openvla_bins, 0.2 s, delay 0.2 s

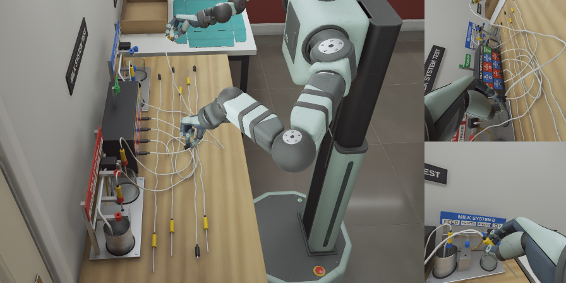R -149 -380 1598, -61 78 14, -77 -62 12, 8, tips 13 29 105, 20 49 106, 5 49 105, -8 36 46. L -65 4 1281, -26 83 49, 66 52 -54, 0, tips 14 -30 104, 14 -48 105, 6 -37 53, -8 -32 49. Base. Camera 1039, 1 -73 -68

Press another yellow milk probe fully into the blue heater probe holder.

118 126 120 102 130 141 0 128 128 128 128 128 128 128 128 128 128 128 128 116 107 152 129 144 145 0 128 128 128 128 128 128 128 128 128 128 128 128 128 128 128
